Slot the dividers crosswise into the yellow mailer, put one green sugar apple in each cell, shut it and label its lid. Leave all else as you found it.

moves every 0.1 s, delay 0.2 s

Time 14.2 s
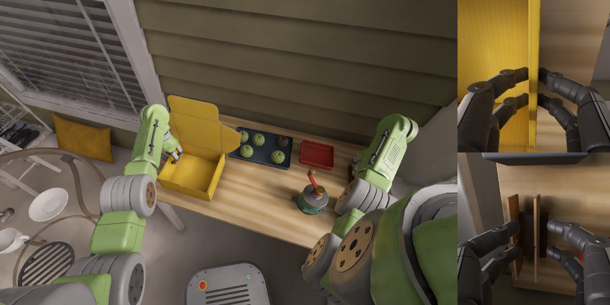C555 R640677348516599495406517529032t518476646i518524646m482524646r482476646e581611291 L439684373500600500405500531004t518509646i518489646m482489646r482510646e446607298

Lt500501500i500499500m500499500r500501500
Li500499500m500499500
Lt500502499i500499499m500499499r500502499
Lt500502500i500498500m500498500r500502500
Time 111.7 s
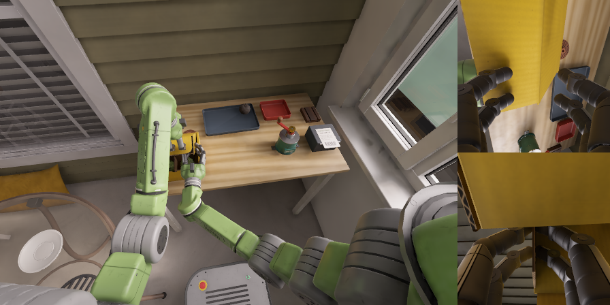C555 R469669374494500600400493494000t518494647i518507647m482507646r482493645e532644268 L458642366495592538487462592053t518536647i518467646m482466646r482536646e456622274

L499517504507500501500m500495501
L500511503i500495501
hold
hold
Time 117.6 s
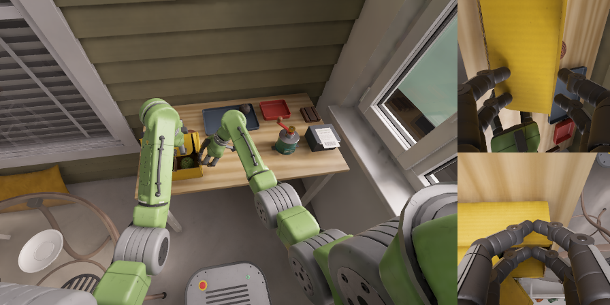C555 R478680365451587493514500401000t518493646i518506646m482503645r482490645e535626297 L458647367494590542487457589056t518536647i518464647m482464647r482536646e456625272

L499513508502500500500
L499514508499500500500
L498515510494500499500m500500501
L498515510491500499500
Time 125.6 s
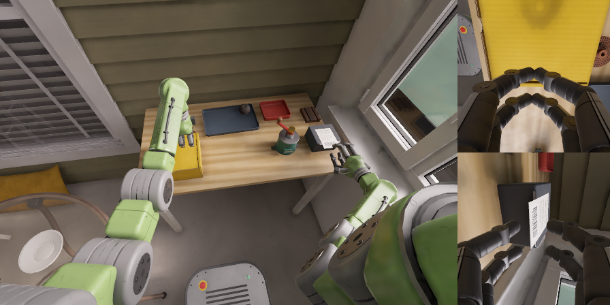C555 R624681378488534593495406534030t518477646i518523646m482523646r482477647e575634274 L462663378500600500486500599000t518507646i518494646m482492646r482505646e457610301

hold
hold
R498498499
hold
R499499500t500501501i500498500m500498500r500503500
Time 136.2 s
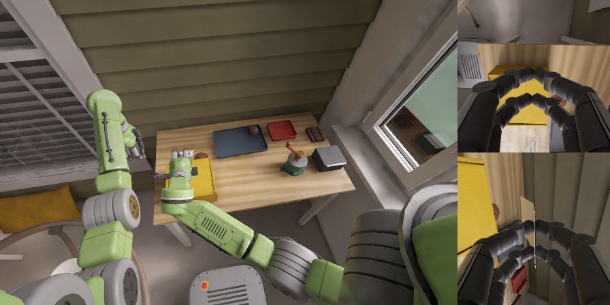C555 R461654355485549586492413549000t518495646i518507646m482507647r482495646e535627264 L414661363499600501484499599000t518506646i518493646m482492646r482505646e435615293

hold
hold
hold
R503517497
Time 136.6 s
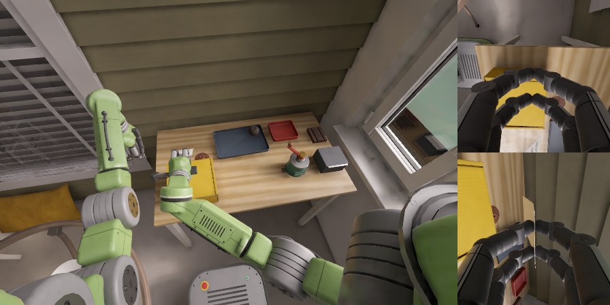C555 R462655354486550585491414550000t518495646i518507646m482507647r482495646e539627260 L415663362500600500484500599000t518506646i518493646m482492646r482505646e439615288

R500537499
R499548500
R499546499 L501504501
R501545497 L512517501
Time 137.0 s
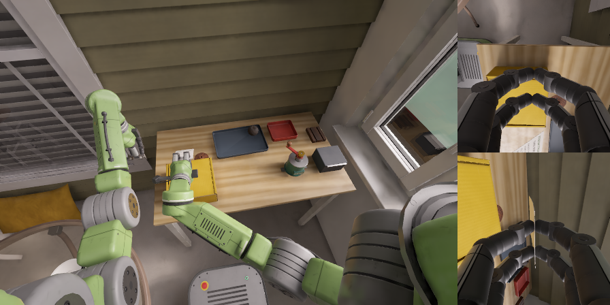C555 R461664355486550586492413549000t518495646i518507646m482507647r482495646e536630263 L414662363500600500484500599000t518506646i518493646m482492646r482505646e437615291

R502542496 L525531501
R502536497 L533538501
R502529497 L534539502
R502521495498500500500 L537537505i500504499
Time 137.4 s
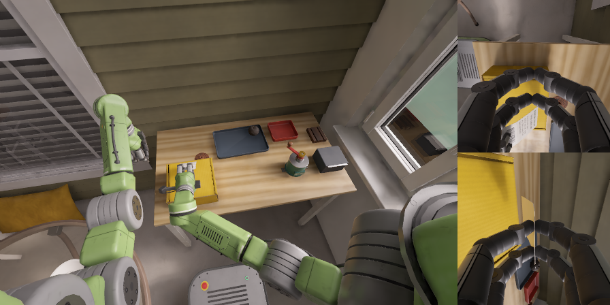C555 R462683354486550586491413549000t518495646i518507646m482507647r482495646e536634263 L421671363500600500484500599000t518506646i518493646m482492646r482505646e442620289

R502514493495500500500 L540533507
R501511492494500500500 L546526510
R502511493494500499500 L550521511m500503499
R502511493494499499500 L550519510
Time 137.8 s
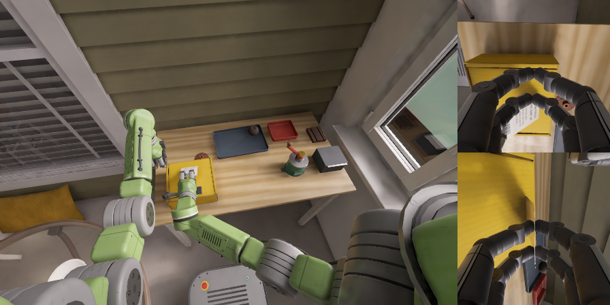C555 R462692351486554583492416553000t518495646i518507646m482507647r482495646e535635263 L439687366500600500484500599000t518506646i518493646m482492646r482505646e448624289

R502510494495500499500 L545520506
R502507496497500499500 L534524500
R500502498 L522526496
L511525495
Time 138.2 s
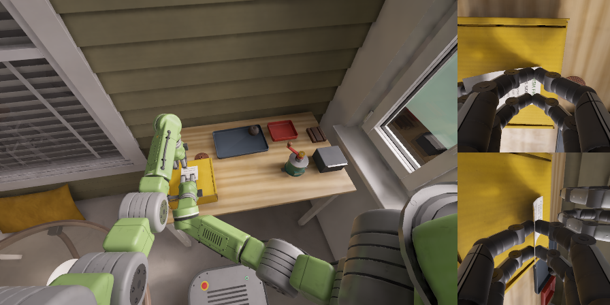C555 R462696349487559579490420559000t518495646i518507646m482507647r482495646e534634263 L455694369499600500484500599000t518507646i518494646m482492646r482505646e455624292

L504519497
L500510499
L500504499t500498499
Lt500495497i500509496m500508496r500492496
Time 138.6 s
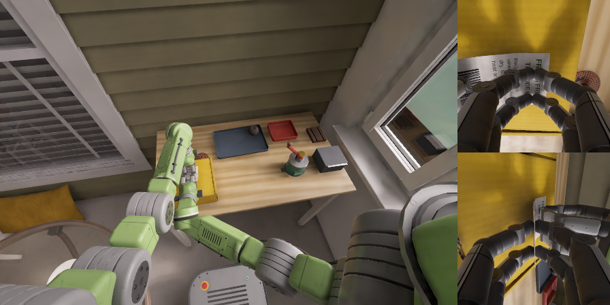C555 R462696349487560579490420559000t518495646i518507646m482506647r482494646e534634264 L459703369500600500484500599000t518506646i518494646m482492646r482505646e456625293

Lt500494497i500510496m500509496r500491496
Lt500493498i500510496
L499503497i500510496
Lt500493498i500511496
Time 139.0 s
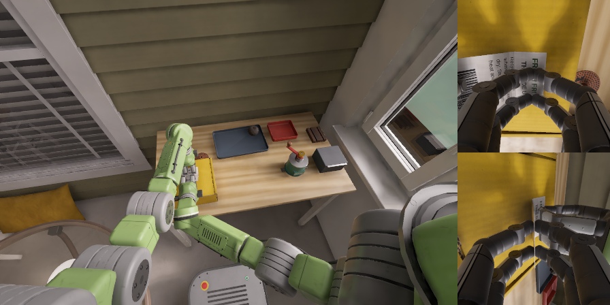C555 R462696350487560579490420559000t518495646i518507646m482506647r482494646e534634264 L459703369500600500484499599000t518506645i518494645m482492645r482504645e456625293

Lt500493498m500509497r500491496
hold
R500499500 Lr500490496
Lt500493497m500510496
Lt500492497i500513495
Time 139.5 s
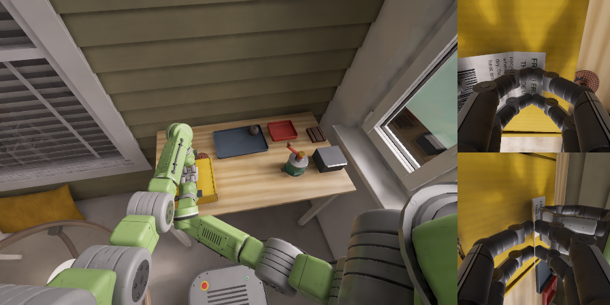C555 R462696350487560579490420559000t518495646i518507646m482506647r482494646e534634264 L459703369500600501484499599000t518505646i518494646m482492646r482504646e456625293

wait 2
L499505497
Rt500504498i500494497m500492496r500507497 L499506497
Rt500501499i500498499m500497499r500502499
Rt500499500i500501500m500501500r500499500
Rt500499500i500501500m500501500r500499500
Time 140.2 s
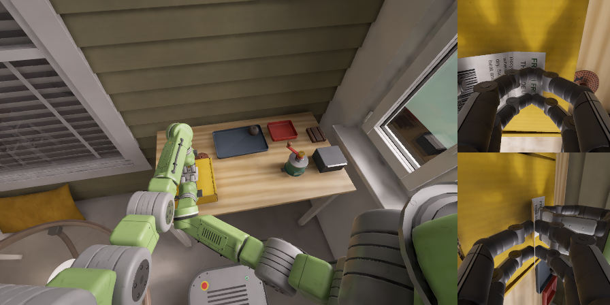C555 R462696350487560579490420559000t518494646i518507646m482507647r482494646e534634264 L459703369499600501484499599000t518505646i518494647m482492646r482504646e456625294

Rt500498500i500502500m500502500r500498500
Rt500497500i500503500m500503500r500497500
Rt500494500i500506500m500506500r500493500
Rt500487500i500511500m500510500r500487500
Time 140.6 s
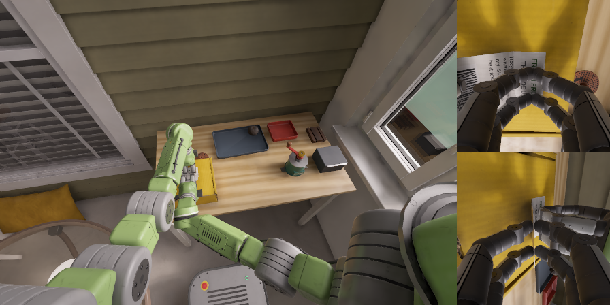C555 R462696350487560579490420559000t518492646i518509646m482508647r482492647e534634264 L459703370499600501484499599000t518505646i518494647m482492646r482504646e456625294

Rt500481499i500515500m500514499r500481499
Rt500483499i500510500m500511500r500482499
Rt500489499r500487499
R500500498r500493499
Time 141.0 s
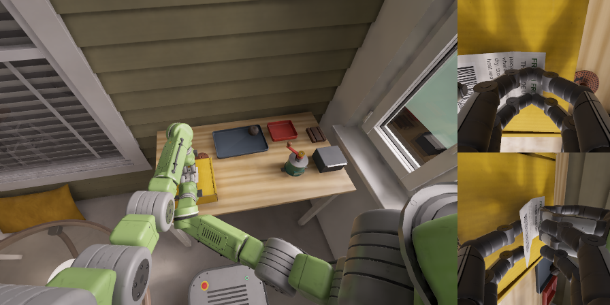C555 R462696350487560579490420559030t518475646i518521646m482520646r482477646e534634264 L459703370499600501484499599000t518505646i518494647m482492646r482504646e456625294

Rt500501500i500496499m500495499r500503499
Rt500507499i500491497m500490497r500513498
Rt500509499i500490497m500489497r500514498
hold
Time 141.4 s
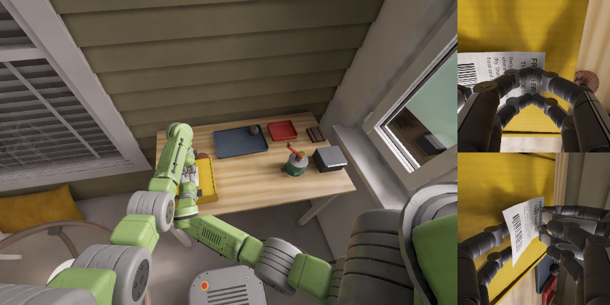C555 R462696350487559579490420559036t518470646i518522646m482521646r482470646e534634264 L459703369499600501484499599000t518504646i518494647m482492646r482504646e456625294

Rt500506499i500495499m500495499r500506499
Rt500503500i500498501m500498500
R500499498t500501501i500500502m500500501r500501501
R501498493i500501502r500499501
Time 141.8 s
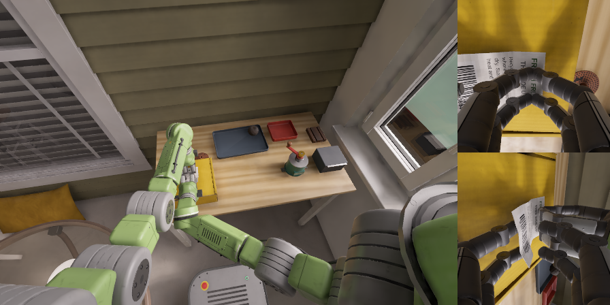C555 R462696350487560579490420559018t518479645i518513643m482512644r482482645e534634264 L459703369499600501484499599000t518505646i518494647m482492646r482504646e456625294

R502497488i500501501m500501502
R502496483
R503496481
R503496480r500502499
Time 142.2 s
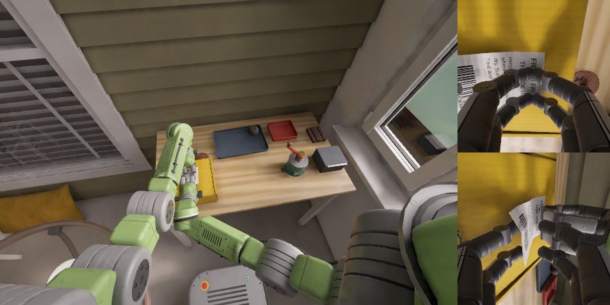C555 R463696347487559579490420559020t518478647i518514645m482513645r482480647e535634262 L459703369499600500484500599000t518504646i518493647m482492646r482504646e456625293

R503496481i500501501r500501500
R502497489m500501500
hold
hold
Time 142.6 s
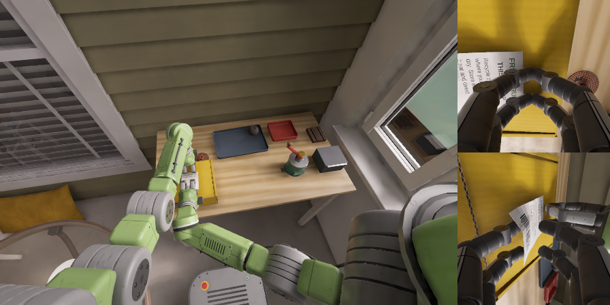C555 R463694341487560579490420559020t518479646i518515646m482513646r482481646e539634260 L459703370499600501484499599000t518505646i518494647m482492646r482504646e456625294

hold
hold
hold
Rr500499500
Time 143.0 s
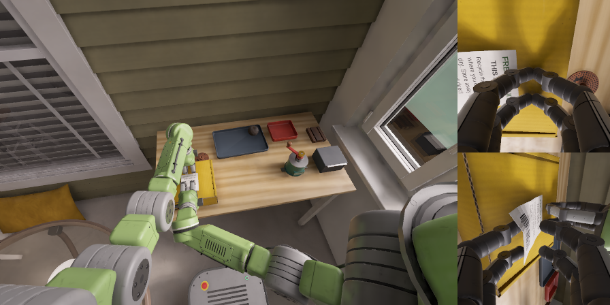C555 R464694341487560579490420559020t518479646i518515646m482514646r482481646e538634260 L459703370499600501484499599000t518505646i518494647m482492646r482504646e456625294

hold
hold
L499493496
R500499500t500501500i500498499m500498499r500502499 L496482495
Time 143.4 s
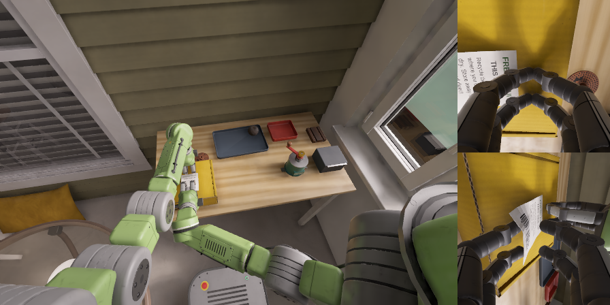C555 R464694341487560579490420559020t518479646i518515646m482514646r482480646e538634260 L459703370499600501484499599000t518505646i518494647m482492646r482504646e456625294

R501492501501500501500t500503500i500496499m500496499r500505499 L483475495
R501484502503501501500 L469479491
R501478503505501501500i500497499 L461484489
R499476505505501501500t500502500i500497500m500497500r500503500 L459487490
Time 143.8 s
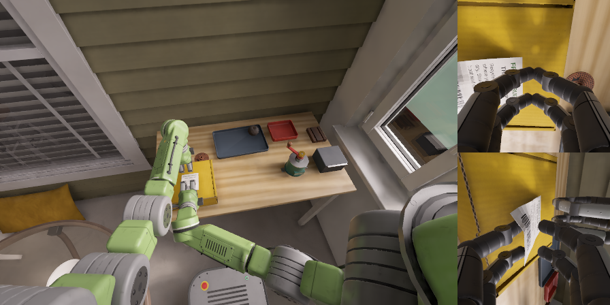C555 R464692341487559580491419558015t518481646i518512645m482511645r482484646e539634259 L453696367500600500484500599000t518505647i518494647m482492646r482504646e453626289

R499479508505500500500 L459488490
R498480513505500501500t500502500i500498500 L461490491
R497483517504500501500t500502499i500498499m500498499r500502499 L475493494500501501500t500495498i500508497m500505498r500495498
R497486518504500501500t500502500m500498500 L491497497t500496498i500507497m500504498r500496498
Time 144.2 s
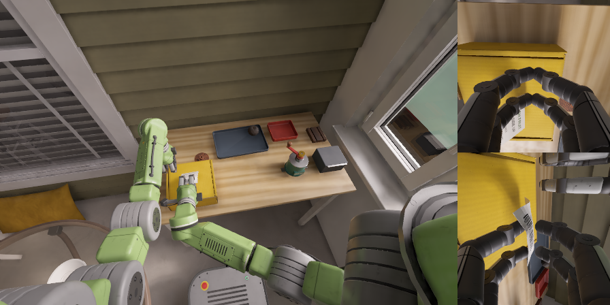C555 R463683345486553584492415552010t518483646i518509645m482508645r482487646e540633260 L436691363500600500484500599000t518505647i518494647m482492646r482504646e447626287

R498492512t500501500m500499500 Lt500496498i500507497
Rt500499501i500501501m500501501r500499501 Lt500496498
Lt500496498i500506497
hold
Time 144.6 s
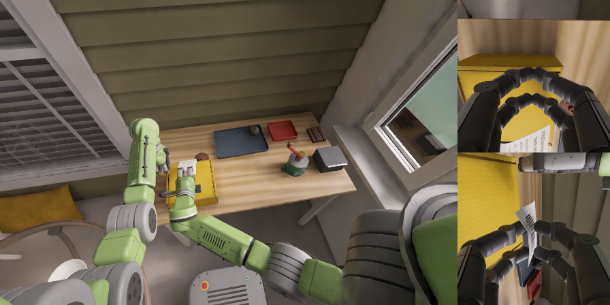C555 R462679350486550586492413549008t518485646i518508645m482507645r482488645e538633261 L434690363500600500484500599000t518506647i518494647m482492646r482504646e446626286

Lt500497498r500496498
hold
L500500500
R501500498r500499500
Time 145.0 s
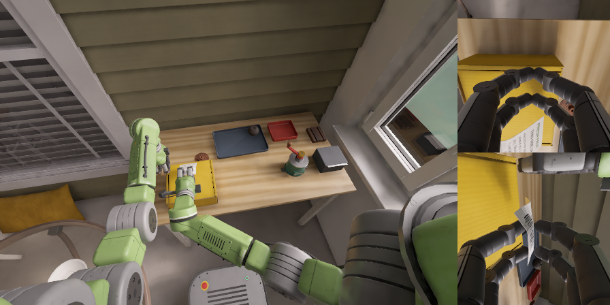C555 R462679350486550586492413549010t518484646i518509646m482508646r482486646e538633261 L434690363499600500484500599000t518506646i518494647m482492646r482504646e446626286

Li500505498m500504499
Ri500501501m500501501
hold
Lt500497498m500504498
